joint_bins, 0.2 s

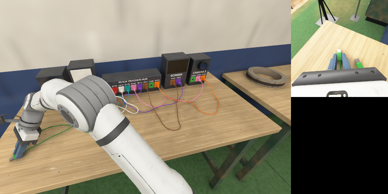R joints -47 40 80 45 61 -103, 401 569 16, -38 51 -77, 80 60 0, 16. Torso joints 335. Base. Head -12 38. Camera 8 132 530, 77 -16 -61, -20 -98 0

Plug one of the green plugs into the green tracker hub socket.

128 127 128 128 128 129 0 128 128 128 128 128 128
